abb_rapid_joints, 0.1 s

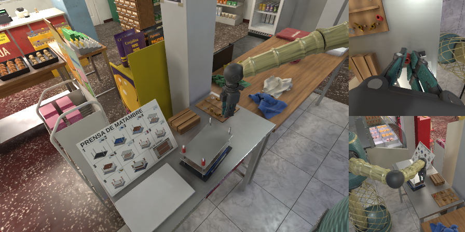R joints 108 59 56 111 92 69 -17, 677 -337 1043, 0 0 -100, -91 41 0, 13. Torso joints 826. Base. Camera 275 301 1722, 59 -43 -69, -65 -76 -8
MoveAbsJ [107.8,58.9,55.6,111.1,92.1,69.3,-17.0], vmax, fine, tool0;
g_MoveTo 12.8;
Set_torso [826.4];
Set_base [0.0,0.0,0.0];

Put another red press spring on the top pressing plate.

MoveAbsJ [110.4,59.0,55.9,116.4,93.0,71.1,-4.6], vmax, fine, tool0;
g_MoveTo 0.0;
